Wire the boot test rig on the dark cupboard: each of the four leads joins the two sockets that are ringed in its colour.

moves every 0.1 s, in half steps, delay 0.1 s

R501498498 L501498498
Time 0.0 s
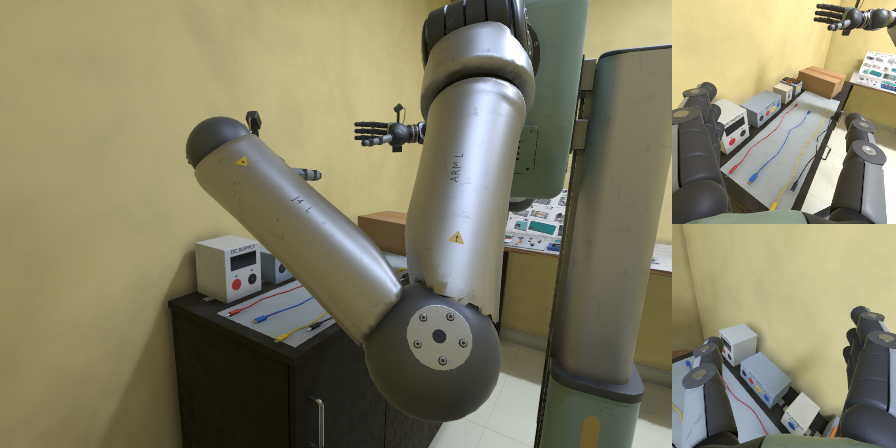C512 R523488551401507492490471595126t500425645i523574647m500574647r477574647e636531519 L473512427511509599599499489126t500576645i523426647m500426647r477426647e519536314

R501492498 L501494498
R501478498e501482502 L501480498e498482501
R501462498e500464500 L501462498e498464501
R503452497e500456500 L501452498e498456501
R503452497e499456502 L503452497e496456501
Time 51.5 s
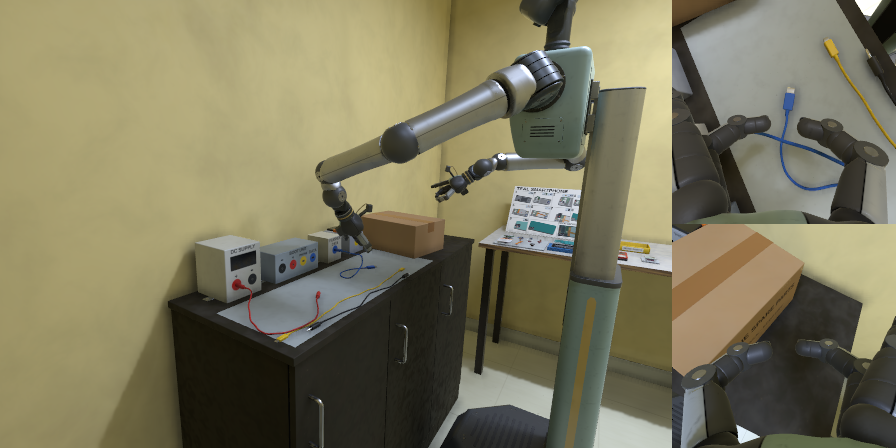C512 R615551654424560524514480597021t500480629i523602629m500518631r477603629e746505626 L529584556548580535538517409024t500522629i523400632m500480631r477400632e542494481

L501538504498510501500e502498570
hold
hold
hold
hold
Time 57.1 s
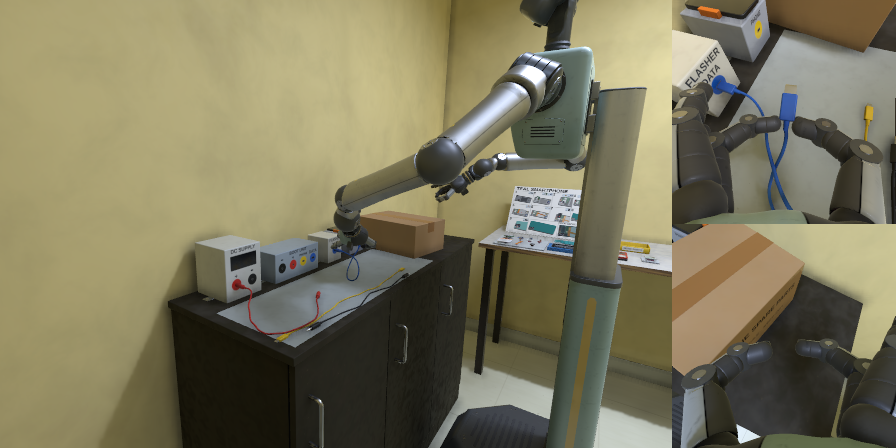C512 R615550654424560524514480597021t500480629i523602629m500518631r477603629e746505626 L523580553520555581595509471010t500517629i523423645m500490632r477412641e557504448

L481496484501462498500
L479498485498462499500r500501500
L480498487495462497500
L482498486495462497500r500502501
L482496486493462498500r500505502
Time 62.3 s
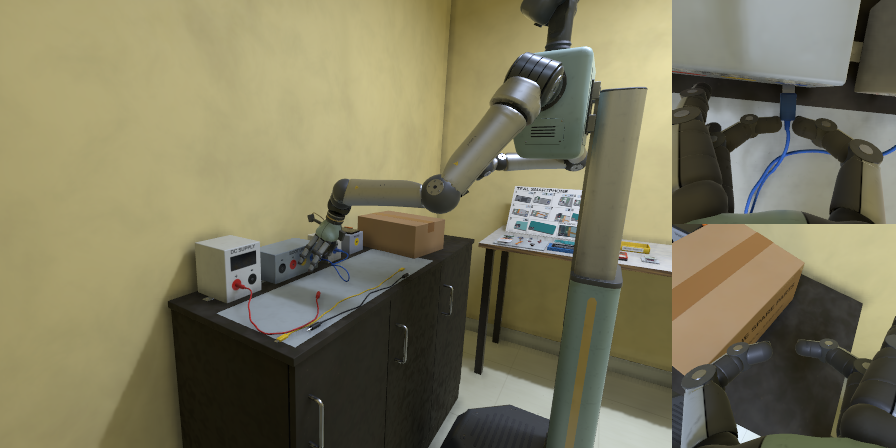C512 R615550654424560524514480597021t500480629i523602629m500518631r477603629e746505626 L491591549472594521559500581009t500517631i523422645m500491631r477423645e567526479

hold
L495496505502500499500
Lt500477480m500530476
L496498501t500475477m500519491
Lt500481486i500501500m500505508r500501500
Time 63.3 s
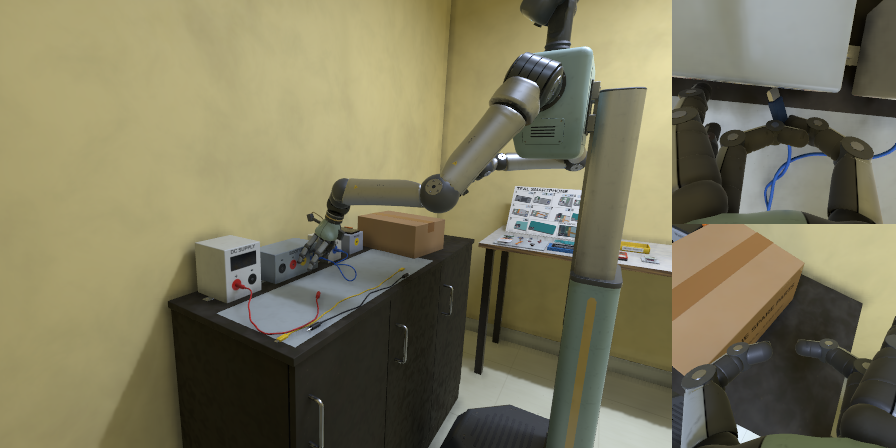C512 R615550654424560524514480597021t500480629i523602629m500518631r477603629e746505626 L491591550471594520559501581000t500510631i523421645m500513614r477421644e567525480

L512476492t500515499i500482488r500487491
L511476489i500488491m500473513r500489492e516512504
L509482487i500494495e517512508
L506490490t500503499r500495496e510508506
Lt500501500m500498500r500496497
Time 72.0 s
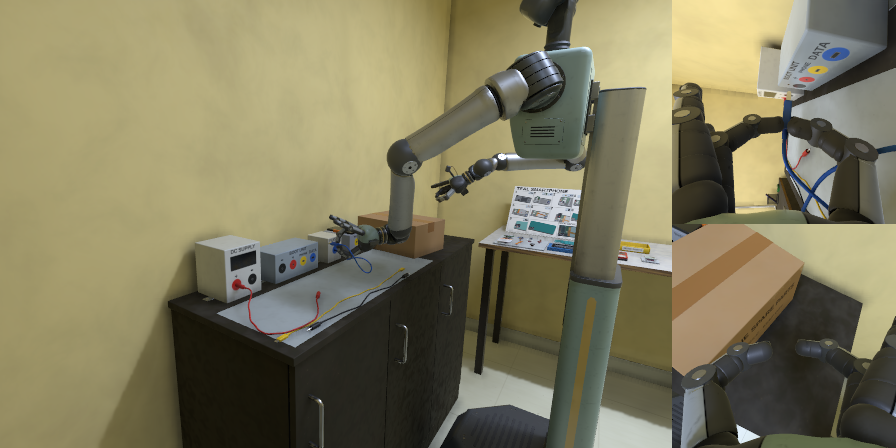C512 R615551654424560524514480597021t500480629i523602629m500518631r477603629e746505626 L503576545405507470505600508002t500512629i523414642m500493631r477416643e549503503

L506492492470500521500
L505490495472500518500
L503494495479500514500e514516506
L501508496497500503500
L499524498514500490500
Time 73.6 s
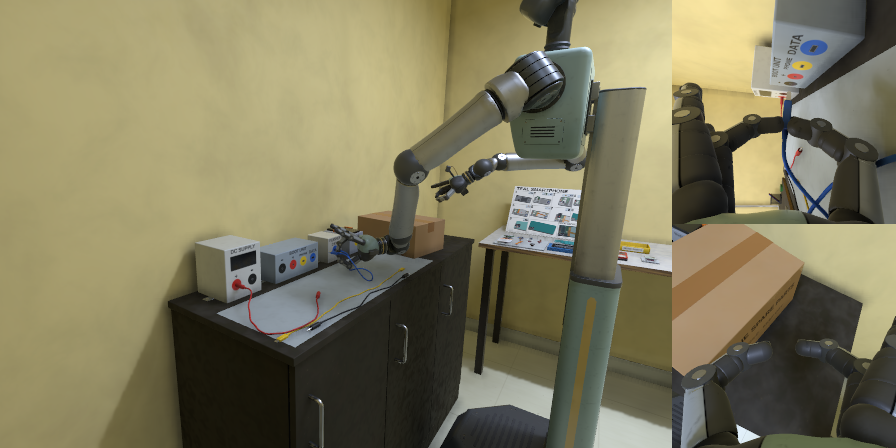C512 R615551654424560524514480597021t500480629i523602629m500518631r477603629e746505626 L503584544405506470505600506002t500512629i523414642m500493631r477416643e554510504

L549484526507516488500
L561478533512522482500
L563478533513524480500
L561482533513526480500e477468485
L557486534513526480500e480470487
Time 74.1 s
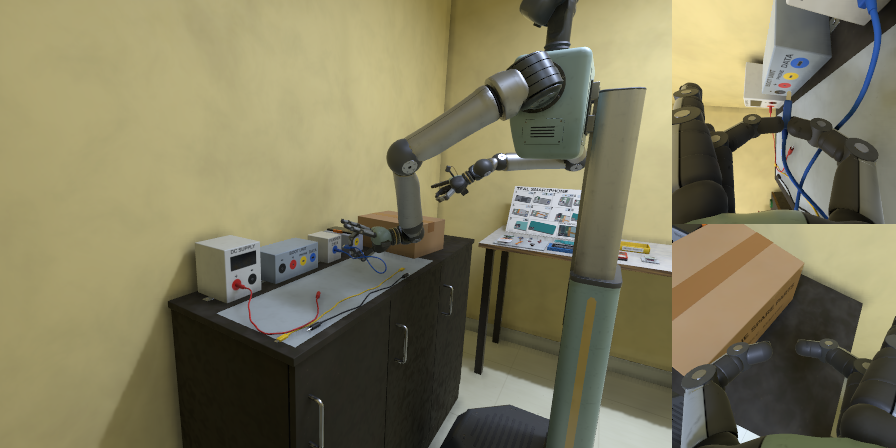C512 R615551654424560524514480597021t500480629i523602629m500518631r477603629e746505626 L518580553403523489522597512002t500512629i523414642m500493631r477416643e547500502

L551490536513526478500e483472492
L547496537513526478500
L544500538515526477500
L542502540515526477500
L540504541513526478500
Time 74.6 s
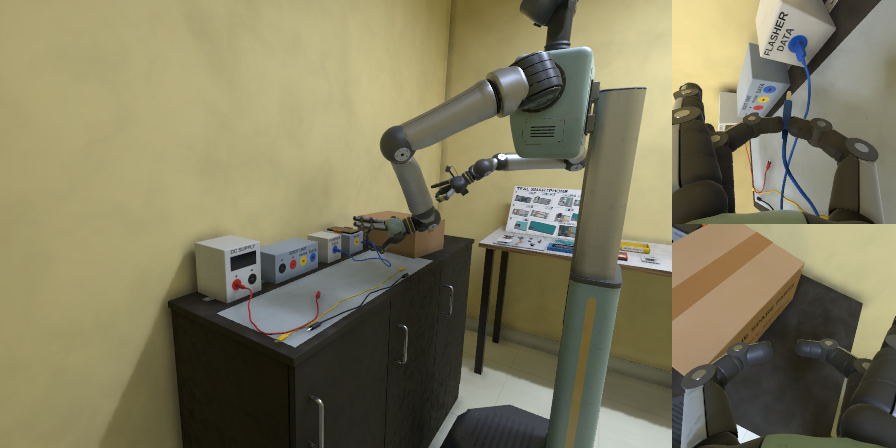C512 R615551654424560524514480597021t500480629i523602629m500518631r477603629e746505626 L530579563410541513543589515002t500512629i523414642m500493631r477416643e543494501

L541508543513526478500
L539512543513526478500
L537522544515526477500
L529538544515526477500
L519552540511524480500e508514506
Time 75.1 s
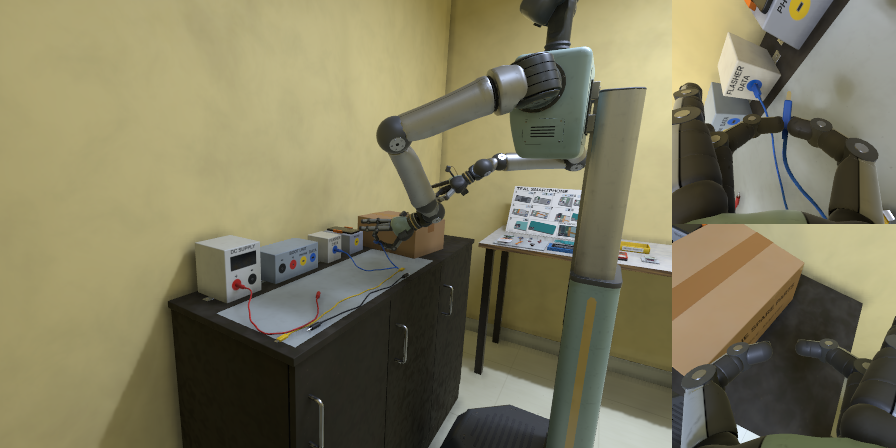C512 R615551654424560524514480597021t500480629i523602629m500518631r477603629e746505626 L542583575426555539564576512002t500512629i523414642m500493631r477416643e541488503

L506550529508518485500e509530489
L500540515508512490500e508528485
L499520502505508495500e503514489
Le500504494
L499498498
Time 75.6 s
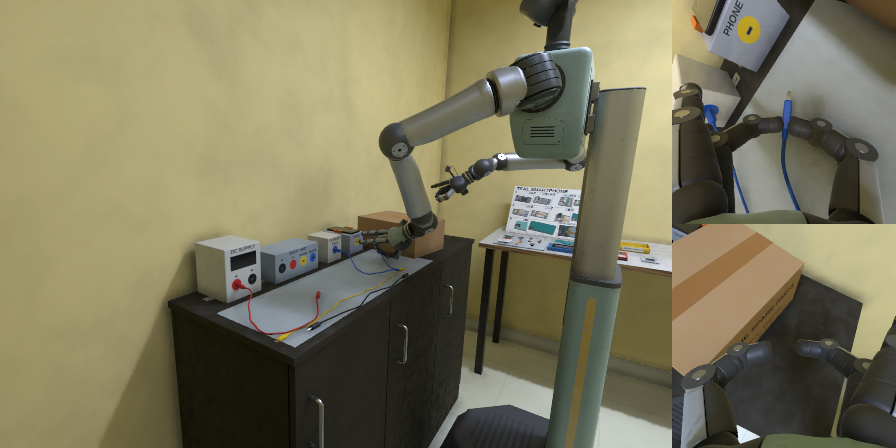C512 R615550654424560524514480597021t500480629i523602629m500518631r477603629e746505626 L545594583441561553574566507002t500512629i523414642m500493631r477416643e543493503

hold
Lt500486491m500522485r500497498
Lt500498499m500505498r500499500
Lt500501500m500501500e502508491
Lm500499500
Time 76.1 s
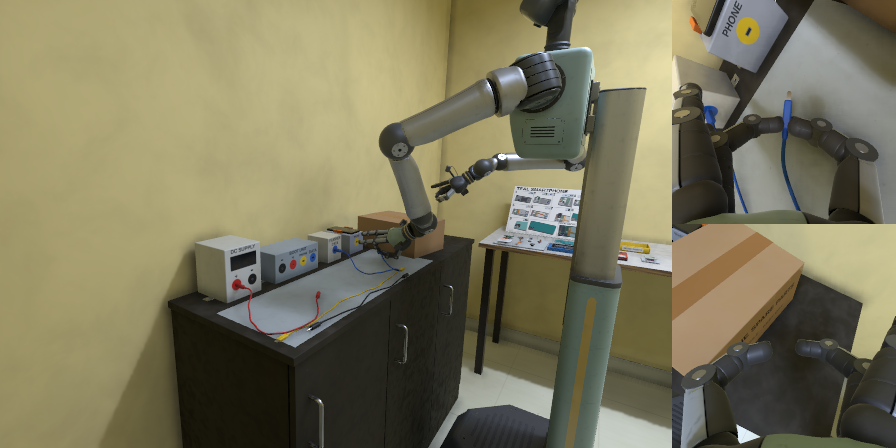C512 R615551654424560524514480597021t500480629i523602629m500518631r477603629e746505626 L545594583441561554574566507002t500513629i523414642m500493631r477416643e543493503

Lt500501499
Lm500499499r500501501
Lt500504499i500497498m500495499r500497498
Lt500508500i500491494m500490499r500491494
Lt500511501i500491494m500488499r500489493
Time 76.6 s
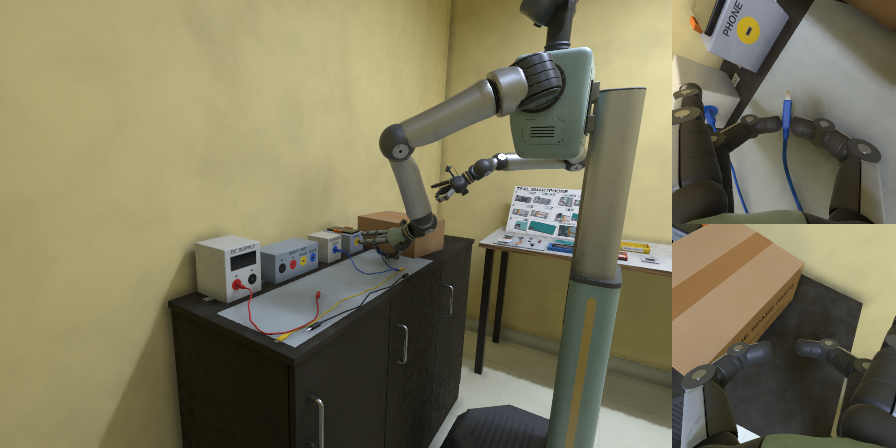C512 R615551654424560524514480597021t500480629i523602629m500518631r477603629e746505626 L544594583441560554574566507010t500516629i523413641m500488631r477415642e543494502

Lt500506500i500492494m500492500r500492494
Lt500502500i500495496m500497500r500490492
Lt500499500i500496497
L503500497i500496496
L506502498r500494494
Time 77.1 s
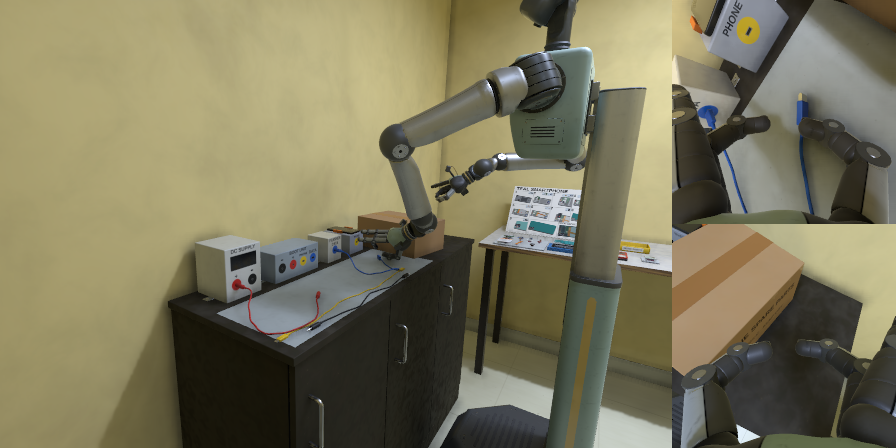C512 R615551654424560524514480597021t500480629i523602629m500518631r477603629e746505626 L544594583441560554574566507026t500523629i523405635m500479630r477404635e543494502

L509502495i500496497r500496496e506514492
L512498492r500496496e505516488
L514496492501498496500i500496497r500498498e502512477
L507494496502500483500i500496497e498510447
L499492498503500472500i500496496
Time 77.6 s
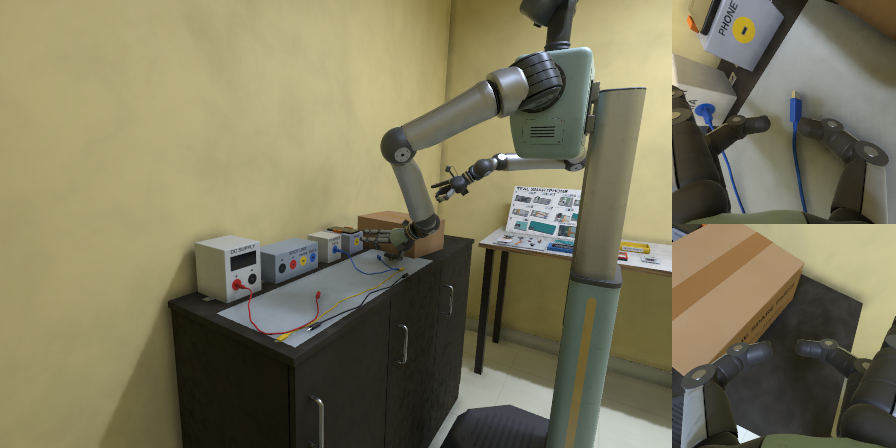C512 R615551654424560524514480597021t500480629i523602629m500518631r477603629e746505626 L547594582442561553575565507025t500522629i523402633m500479630r477402633e544496499

L495494497504500470500r500495496
L496496499504500468500i500496496
L496498499504500468500i500496496r500496496
L496500499504502468500i500496496r500497497
L498502499504502468500r500497497
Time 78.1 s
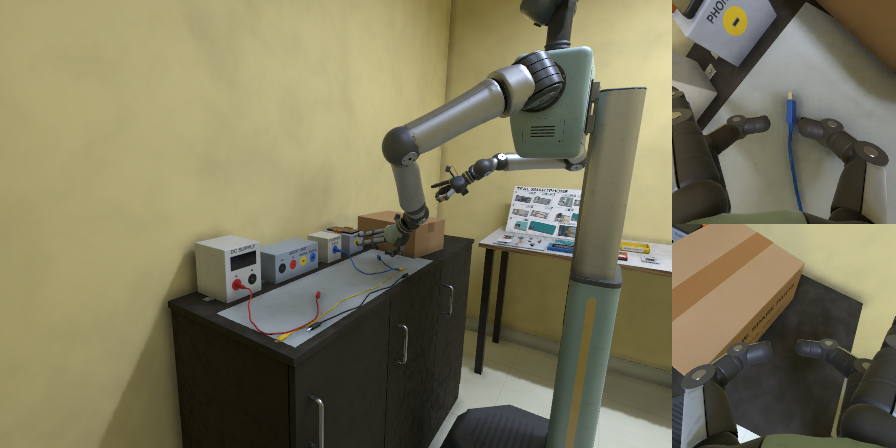C512 R615550654424560524514480597021t500480629i523602629m500518631r477603629e746505626 L547594583461574555590542509025t500522629i523401633m500479630r477400631e543496483

L498502499504500468500
L498504499504500468500e504506476
L497504497503500472500i500496496
L499502496502500485500r500496496
L500496500
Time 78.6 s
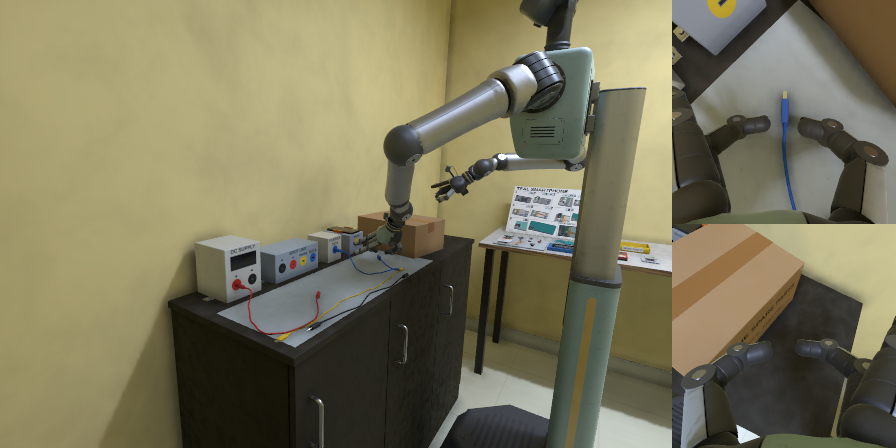C512 R615551654424560524514480597021t500480629i523602629m500518631r477603629e746505626 L547595582483581556599513510025t500522629i523402633m500479630r477400632e543496476

hold
Li500496496
hold
L499500498t500499500m500501500r500497498
L496506501500498500500e508514500
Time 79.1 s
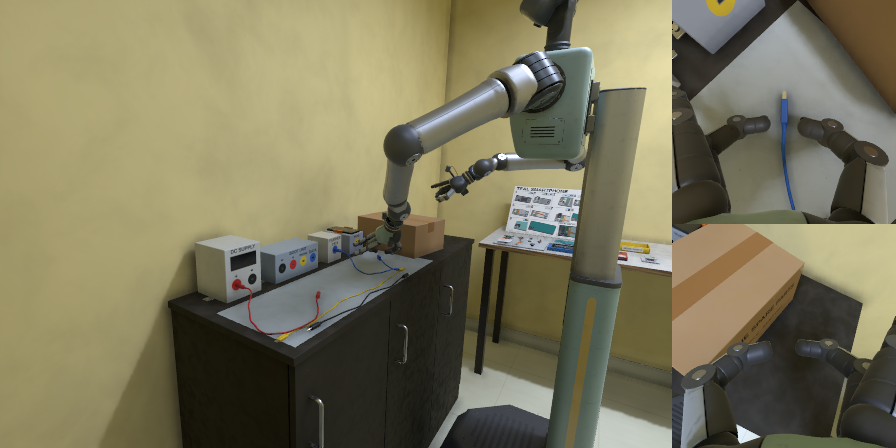C512 R615551654424560524514480597021t500480629i523602629m500518631r477603629e746505626 L547595582485581557599512510025t500522629i523402633m500479630r477400631e543496476

L493516504500496500500t500495498i500497497m500508497r500500499e513524503
L493520506500494500500t500498500i500495496m500502500r500499499e512524507
L491516506500494500500t500497499i500496496m500504499r500499500e511520509
L490510503t500501501i500495496m500499502r500499499
L487504497t500500501m500498501
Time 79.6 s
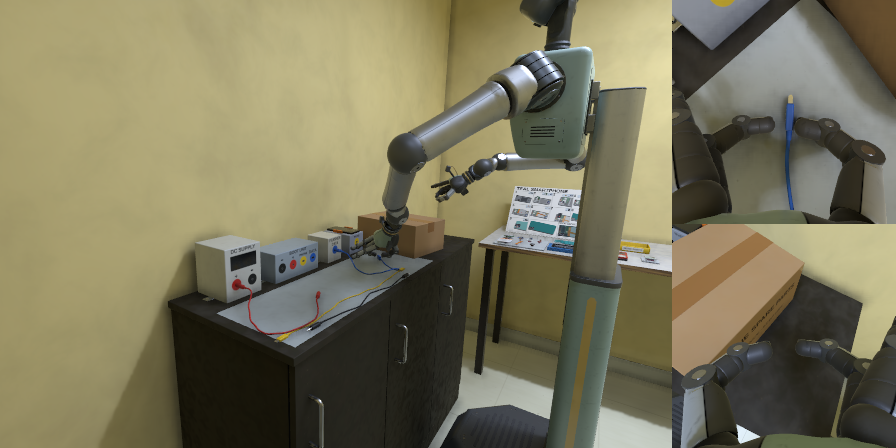C512 R615550654424560524514480597021t500480629i523602629m500518631r477603629e746505626 L544599584483581556598511514017t500519629i523401632m500484630r477398629e546501477

L486500495m500498501r500499499
L484500494i500497497r500498498
L484500496
L486500495r500496496
Li500497497r500497498
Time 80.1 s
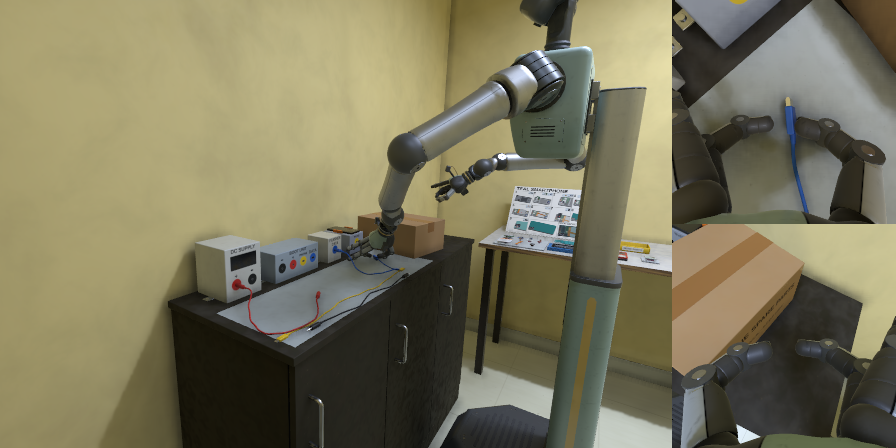C512 R615550654424560524514480597021t500480629i523602629m500518631r477603629e746505626 L540600584483581556598511514019t500520629i523400631m500482630r477401633e546501477

L497498497
L501492496r500497497
L506482492
L515476488
L523476485
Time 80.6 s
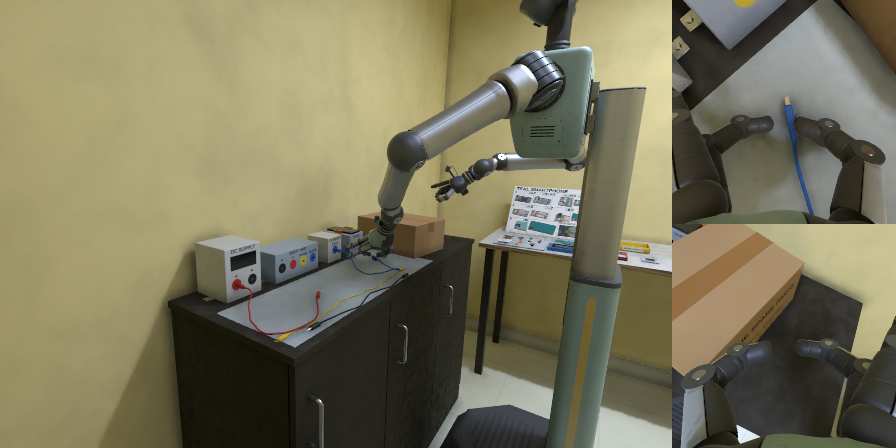C512 R615551654424560524514480597021t500480629i523602629m500518631r477603629e746505626 L540598583483581556598512514019t500520629i523400631m500482630r477398629e545500476

L520482488
L509492494
hold
hold
L493510504502488499500
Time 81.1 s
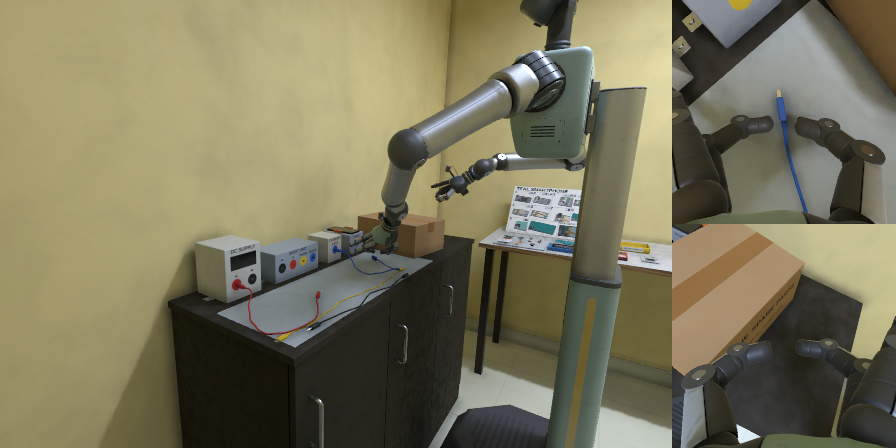C512 R615551654424560524514480597021t500480629i523602629m500518631r477603629e746505626 L543595581483581556598512514019t500520629i523400631m500482630r477397629e545498473

L488520508502476499500e520536511
L493524504500472500500e529548507
L498524499501474502500e530546504
L501516498501484502500e520530505
L499506498
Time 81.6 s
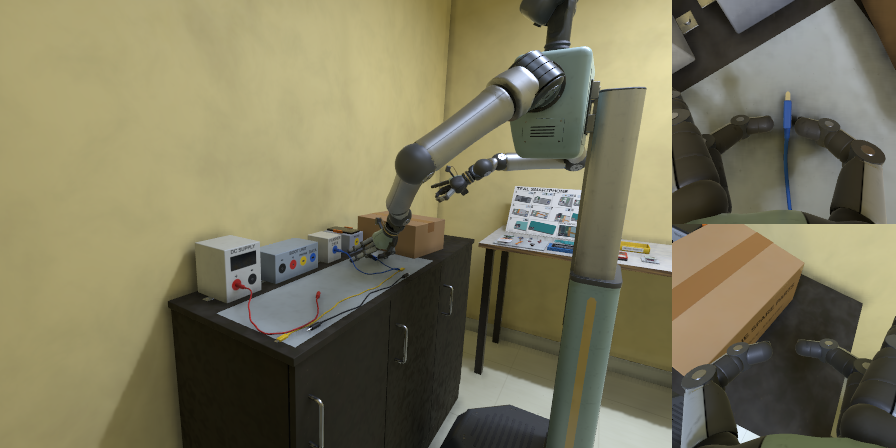C512 R615550654424560524514480597021t500480629i523602629m500518631r477603629e746505626 L541601582471581551593512534019t500519629i523400631m500482630r477397629e551508474

hold
hold
L501498498t500498499i500497498m500502500
Lt500495499m500505500
hold
Lt500496500m500505500
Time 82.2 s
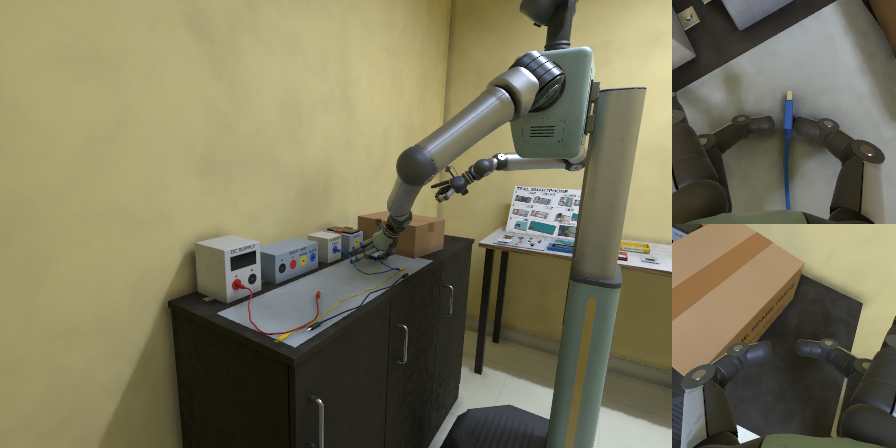C512 R615551654424560524514480597021t500480629i523602629m500518631r477603629e746505626 L541601582471581551593512534016t500518629i523399630m500484631r477397629e551508474

Lt500497500m500505500
Lt500497500m500505500
Lt500496500m500505500
Lt500500499m500501499
Lt500498498i500502502m500505497r500502502
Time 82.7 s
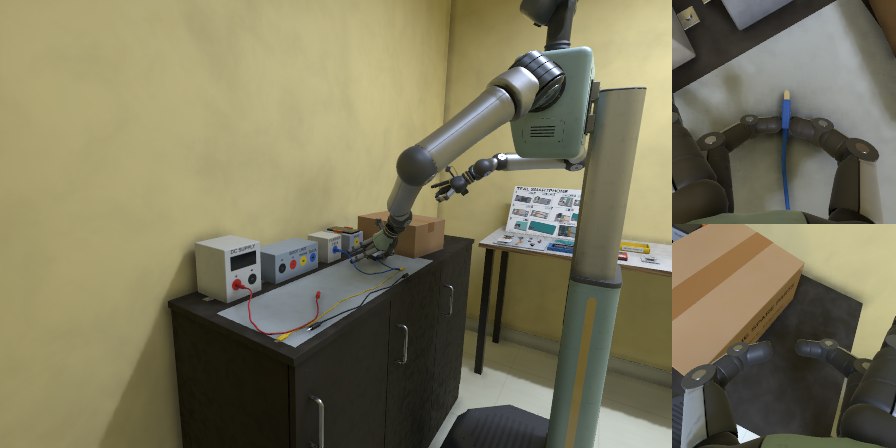C512 R615551654424560524514480597021t500480629i523602629m500518631r477603629e746505626 L541601582471581551593512534005t500514629i523398629m500491631r477397629e551508474

Lt500495496i500506505m500509494r500506505
Lt500493496m500511493r500506505
Lt500494496i500506505r500506505
Lt500493496i500506505m500511494r500506505
Li500507505r500507505
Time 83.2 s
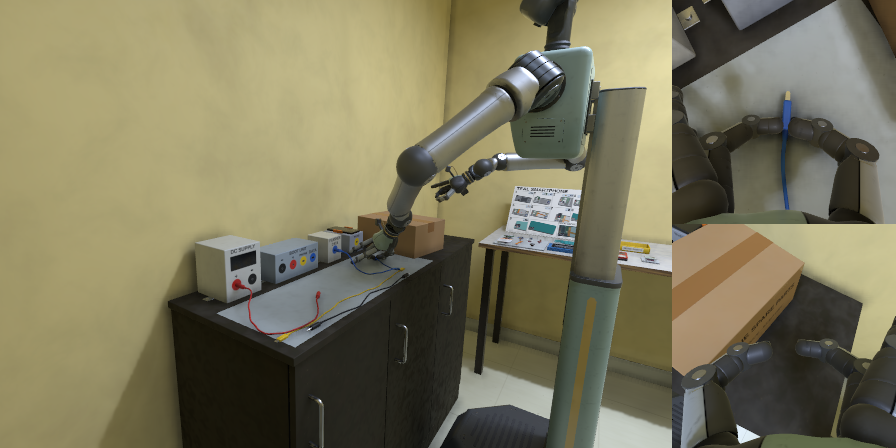C512 R615551654424560524514480597021t500480629i523602629m500518631r477603629e746505626 L541601582471581551593512534003t500513628i523403634m500492629r477403634e551508474

Li500507505r500507505
Lt500491495m500514492r500507504
L501492498501500498500t500485490i500504502m500522483
L501484498503500495500t500480486m500528476r500506504e503502489
L499478498505500495500i500503502m500529475r500507504e505504482
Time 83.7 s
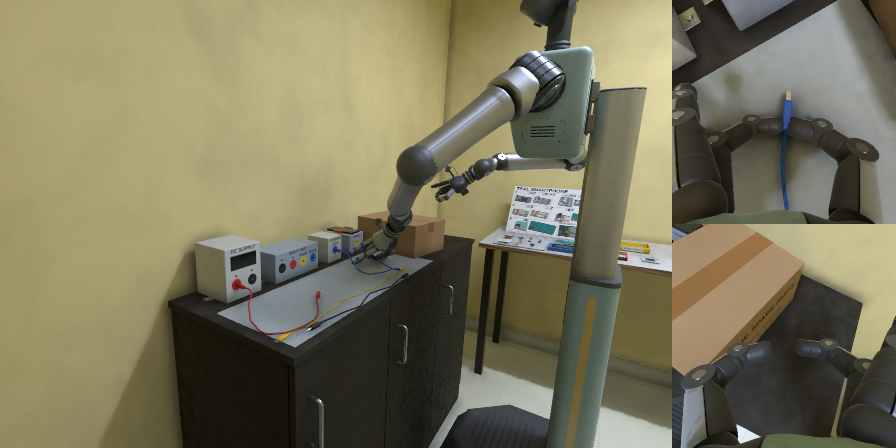C512 R615551654424560524514480597021t500480629i523602629m500518631r477603629e746505626 L541600582471581551593512534003t500513628i523412640m500492630r477410639e551508474

L501472496507500494500t500480485i500505503r500507504e506502476
L509452487513500486500m500530474r500504502e508496454
L515436477519500480500i500502501r500504502e508488440
L513444480520500476500i500501500
L509466489517500472500
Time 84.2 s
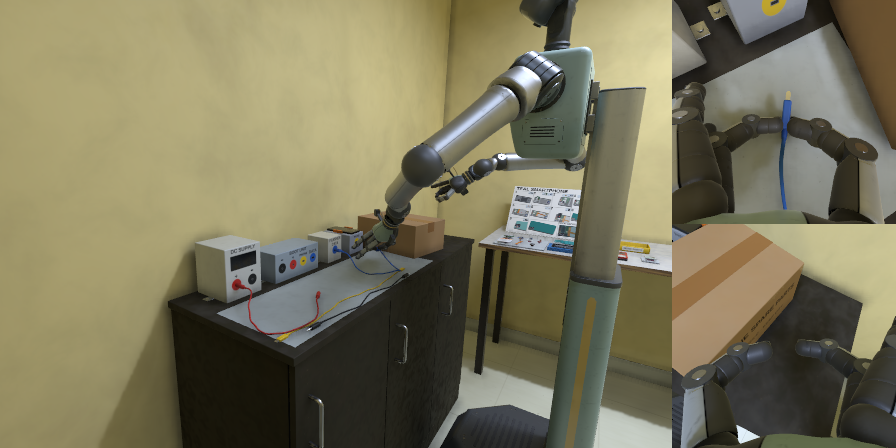C512 R615551654424560524514480597021t500480629i523602629m500518631r477603629e746505626 L543590580480578559594498535002t500512629i523417643m500492630r477418644e553507463

L505478496517502471500i500502501r500502501
L503482497517502471500i500503501
L505484495517502471500
L507484494517502471500e512508484
L507484494517502471500i500502501r500501500e516516489
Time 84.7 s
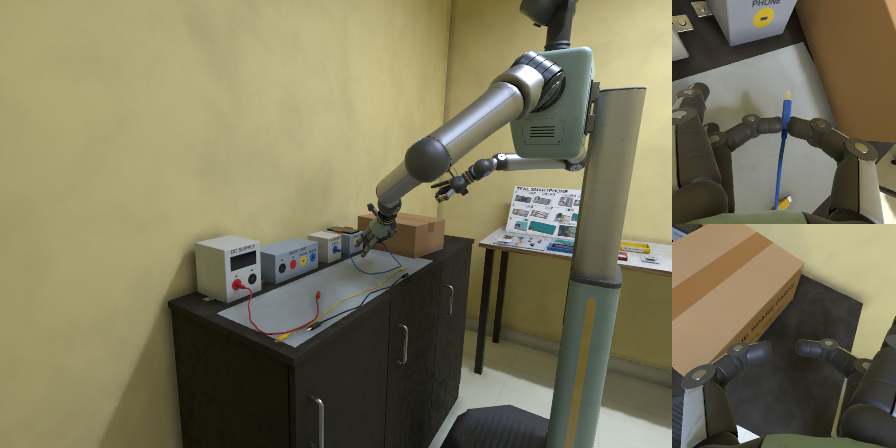C512 R615551654424560524514480597021t500480629i523602629m500518631r477603629e746505626 L545583579501571570589468532002t500512629i523421644m500492630r477421645e553504457

L507486494517502471500e519520493
L505486496517502471500e524526496
L505486496517502471500e527532501
L505482495517502471500e525530501
L507482494517502471500e522528506
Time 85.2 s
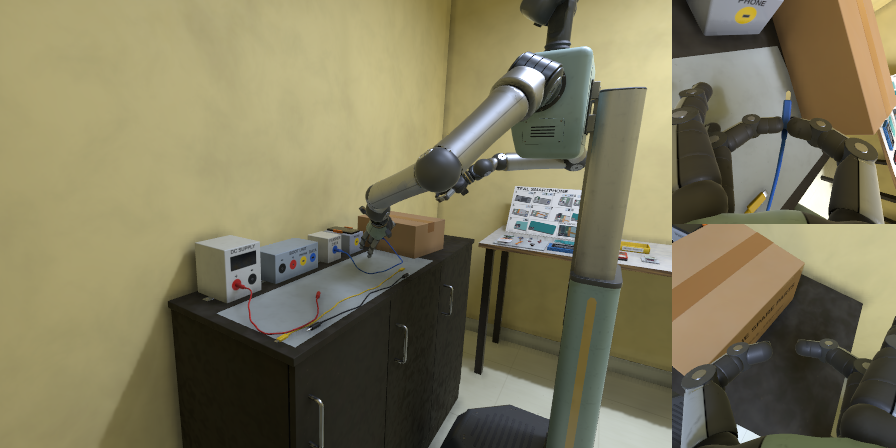C512 R615550654424560524514480597021t500480629i523602629m500518631r477603629e746505626 L547579578520556580576439523002t500512629i523423645m500492630r477422645e559510454

L505488495517500471500e518526514
L501496496518500468500e513524524
L497502497518502466500e511528534
L496502499518502466500e512532544
L498500499518502466500e510530551
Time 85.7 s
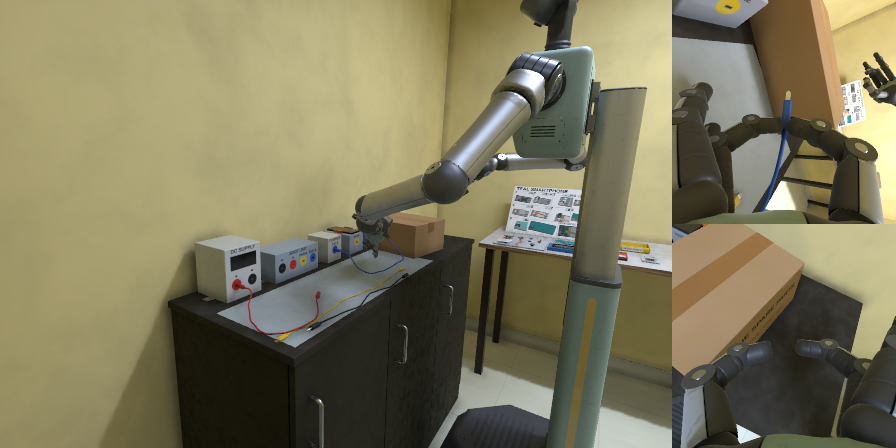C512 R615551654424560524514480597021t500480629i523602629m500518631r477603629e746505626 L547576577534535587554417512002t500512629i523423645m500492630r477422645e564517458

L499502496518502468500e506522559
L501502496518502468500e496514569
L503502497518502466500
L502500501518502466500
L500502500518502466500
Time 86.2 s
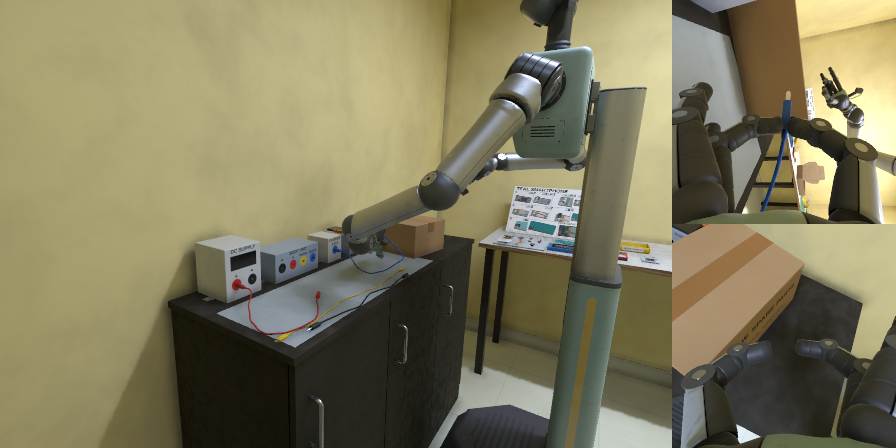C512 R615550654424560524514480597021t500480629i523602629m500518631r477603629e746505626 L547576577542507590524403496002t500512629i523423645m500492630r477422645e564522474

L499502498518502466500
L497498497515500471500
L498496494510500483500
hold
L503498495
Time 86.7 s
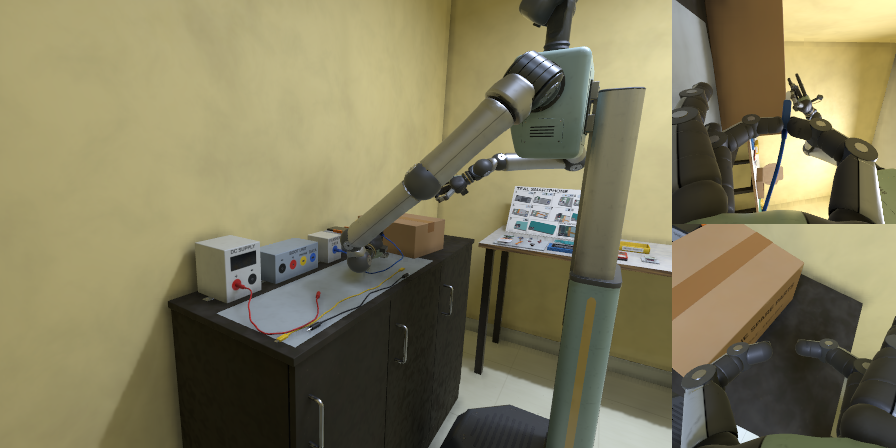C512 R615551655424560524514480597021t500480629i523602629m500518631r477603629e746505626 L546576577541484589498401483002t500512629i523423645m500492630r477422645e560519492

hold
hold
hold
hold
hold
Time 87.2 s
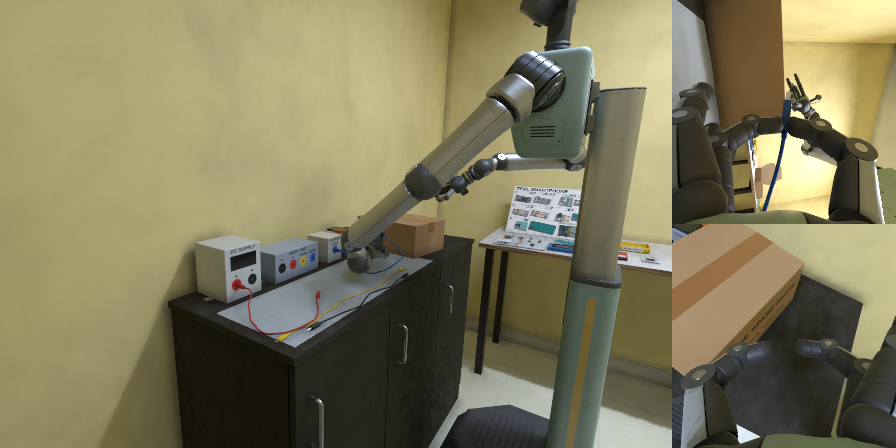C512 R615551654424560524514480597021t500480629i523602629m500518631r477603629e746505626 L546576577541483589498402483002t500512629i523423645m500492630r477422645e560519492

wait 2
L501502498t500487492m500521486
L501504498t500498499m500504498
L499504496t500501500m500501500e501498518
L495502491m500499500e499496521
L488500485t500501500
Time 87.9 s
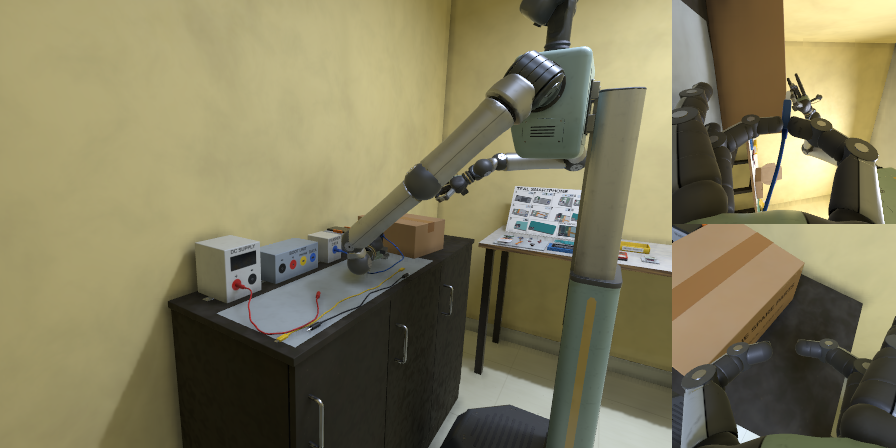C512 R615550654424560524514480597021t500480629i523602629m500518631r477603629e746505626 L546577576541483589498402483004t500513629i523423645m500491631r477422645e560519494

L482498478t500501499m500499499
L473496470t500504499m500497499
L469494463t500506499i500489494m500493499r500489494
L469490463t500505500i500486492m500493500r500484491
L473486470t500502500i500486492m500496500r500484490e506494561
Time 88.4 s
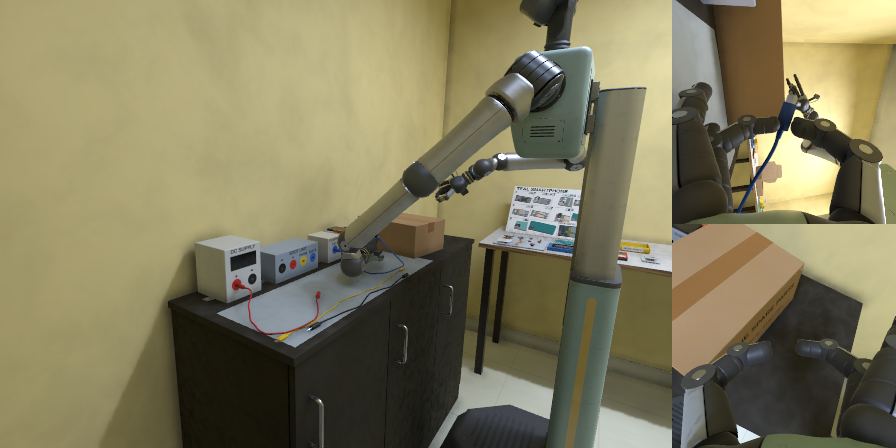C512 R615550654424560524514480597021t500480629i523602629m500518631r477603629e746505626 L540577570541483589498402483012t500517628i523420644m500487630r477420644e559517495

L485488483t500499501i500490494r500486490e511498557
Li500490493m500501500r500491493e506500523
Li500491493r500494495
Li500493494
Lr500496497
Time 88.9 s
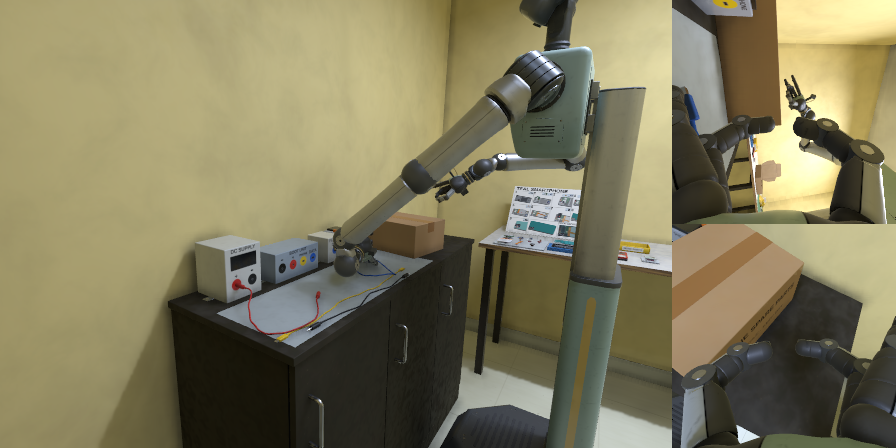C512 R615551655424560524514480597021t500480629i523602629m500518631r477603629e746505626 L535575567541484590498402483016t500518629i523402633m500484630r477401632e560516503

Lr500496497
L504500499499500502500t500501500m500499501
L514502498496500518500e486490487
L525502499494500531500m500499500r500497497e478484473
L527502499494500537500e479484475
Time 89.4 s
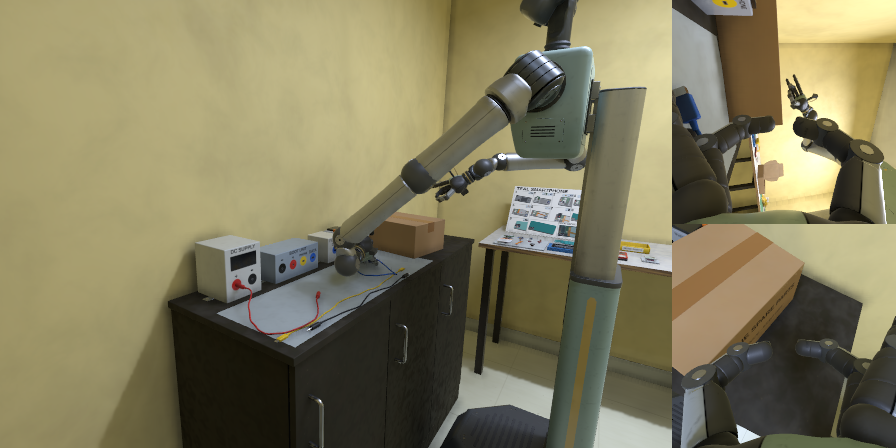C512 R615551654424560524514480597021t500480629i523602629m500518631r477603629e746505626 L536575567542486590503401484017t500518629i523398630m500484631r477402633e558515502

L527502499492502533500e489492482
L527504499496504524500r500491493e496502464
L514500498498502517500r500490492e502512439
L510500497497502513500r500489491e512520430
L505498495497500513500r500484486e520524437
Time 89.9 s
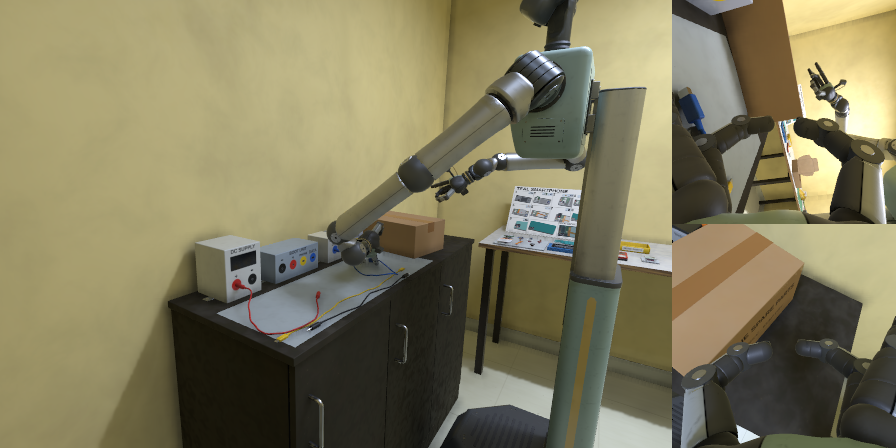C512 R615550654424560524514480597021t500480629i523602629m500518631r477603629e746505626 L542576568544501590527404488018t500518629i523398629m500483631r477407637e556514492

L502498493497500513500r500483485e523524448
L502500493497500513500r500483484
L507504496495500514500r500485486
L515506496492498525500r500484485
L521508492491498534500r500484484e560534424
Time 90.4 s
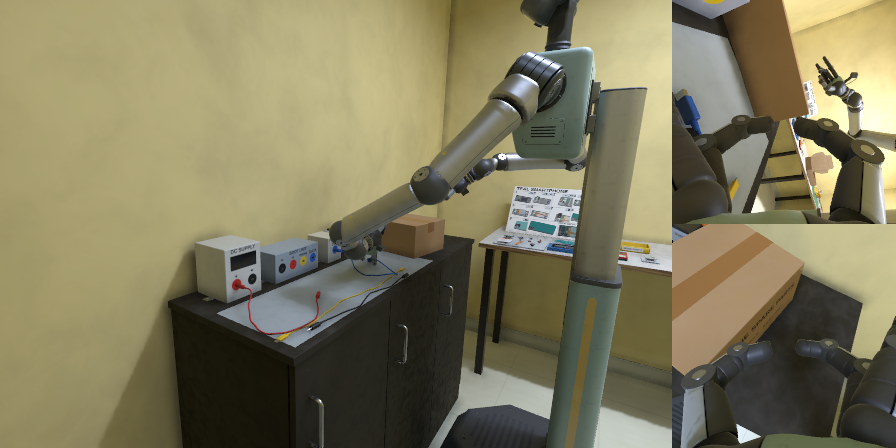C512 R615551654424560524514480597021t500480629i523602629m500518631r477603629e746505626 L545575568544508589539408489018t500518629i523398629m500483631r477403634e566524475

L513510488491498536500r500483483e544518434
L505514486493498535500r500483483
L500518485492498533500r500484483
L498518486491500534500r500485483
L501518487492500531500r500486485
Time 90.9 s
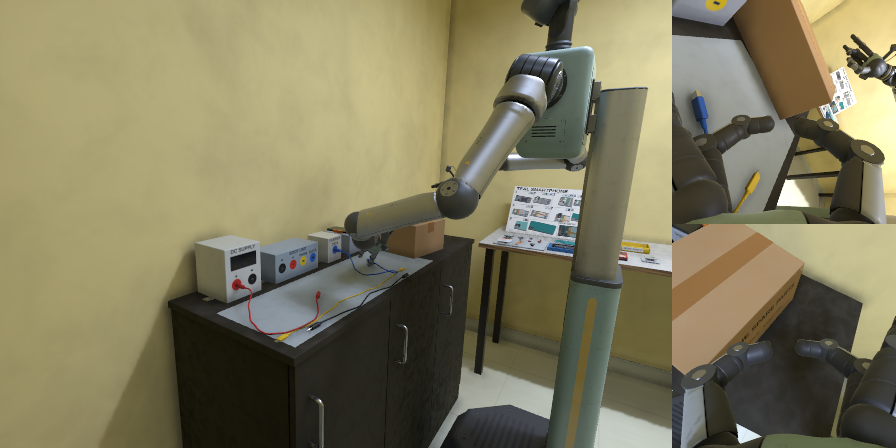C512 R615550654424560524514480597021t500480629i523602629m500518631r477603629e746505626 L547577566538525589564423494018t500518629i523398629m500483631r477398629e573527463

L500514485490498532500r500488486
L494498487485492529500
L487482491481488528500r500499499
L487488497476486527500r500506507
L488502503476486527500r500508509
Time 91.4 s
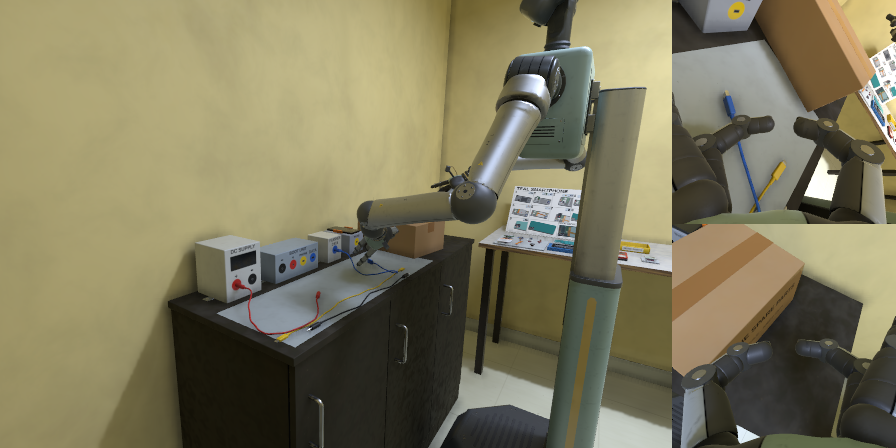C512 R614550654424560524514480597021t500480629i523602629m500518631r477603629e746505626 L545579564525545586583445505018t500518629i523398629m500483631r477388620e580527453

L489512505476488527500
L491514505476488527500r500505504
L493514504478486527500
L495516505478486527500r500499499
L495516505476486527500r500498498
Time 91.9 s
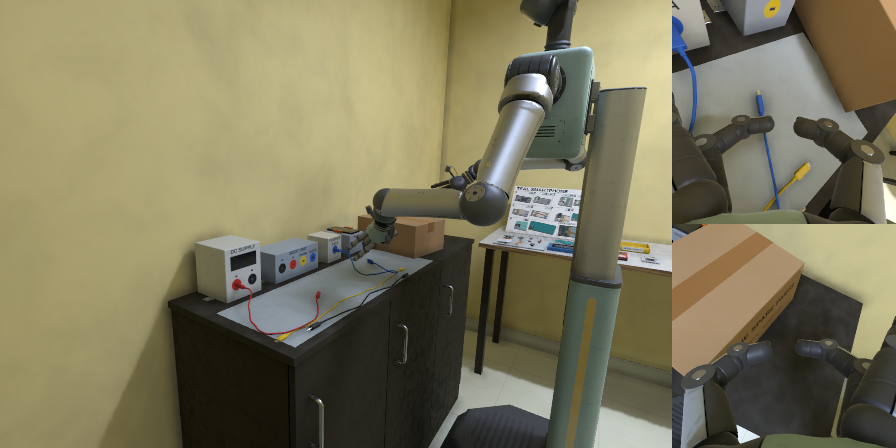C512 R615551654424560524514480597021t500480629i523602629m500518631r477603629e746505626 L542582565501566575593471525018t500518629i523398629m500483631r477400631e584528450

L495516504476488527500
L493516504477488529500r500496496
L493516506477486529500r500496496
L493518506476486527500
L491520506476486527500e497508519
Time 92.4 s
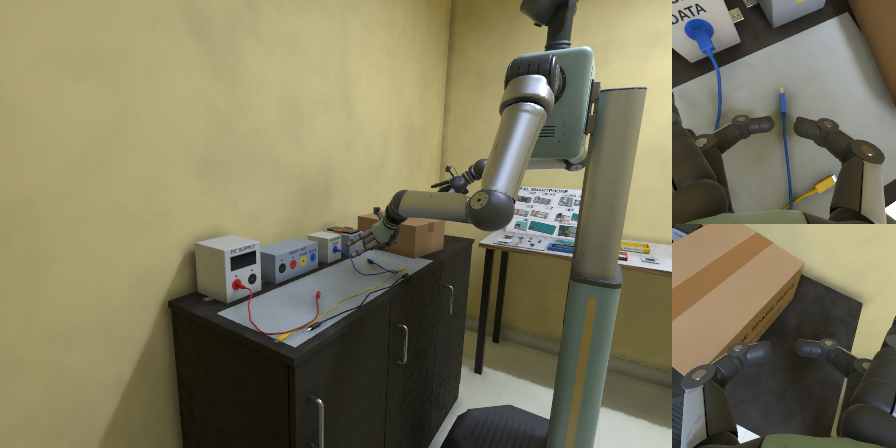C512 R615550654424560524514480597021t500480629i523602629m500518631r477603629e746505626 L539587567473577557592504538018t500518629i523398629m500483631r477400632e589531453

L489522507478488527500
L490522503482488524500
L494514500487492514500
hold
hold
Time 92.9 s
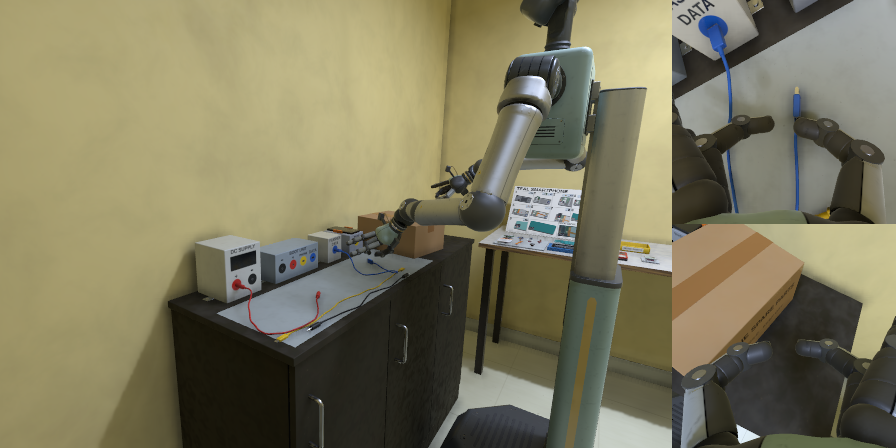C512 R615551654424560524514480597021t500480629i523602629m500518631r477603629e746505626 L536593568452578539585530544018t500518629i523398629m500483631r477400632e586532458

hold
hold
hold
hold
L500498500
hold
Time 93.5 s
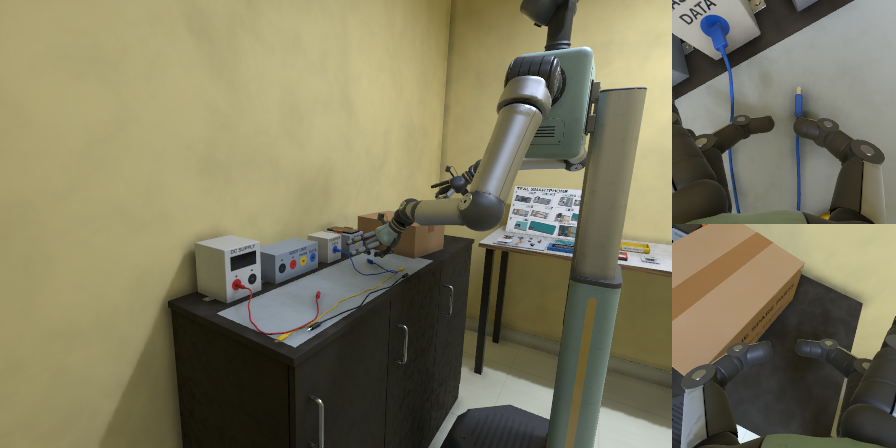C512 R615551654424560524514480597021t500480629i523602629m500518631r477603629e746505626 L536593568452578539585530544018t500518629i523398629m500483631r477400632e586532459

hold
L502500499r500497497
L508510506499498504500
L514520515500498506500t500496498i500501501m500505497r500498498
L515522519498498507500t500499500i500499500m500501500r500496497
L514520515498496507500t500498499i500500501m500503499
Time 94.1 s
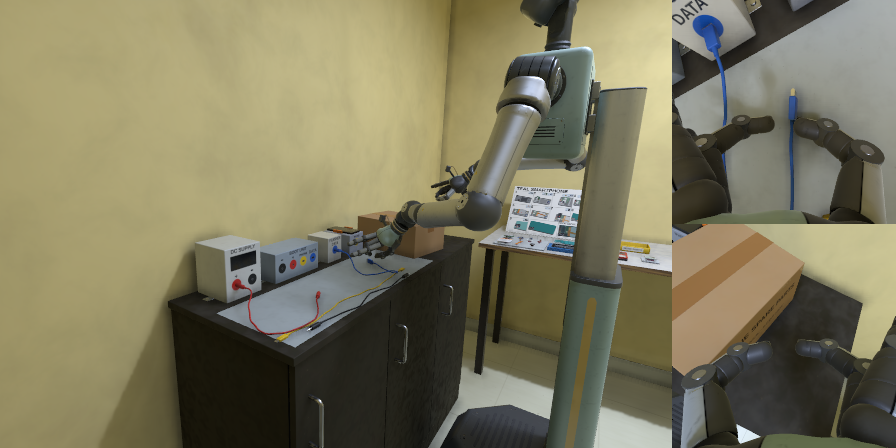C512 R615550654424560524514480597021t500480629i523602629m500518631r477603629e746505626 L538595570449577538583532545016t500518629i523398629m500484630r477401633e585533461

L510512508t500494497i500504503m500508496r500499499
Lt500501500i500501500m500500501r500498498
Lt500497499i500502501m500505499r500502501
Lt500502502i500497498m500496503r500498499
Li500498499
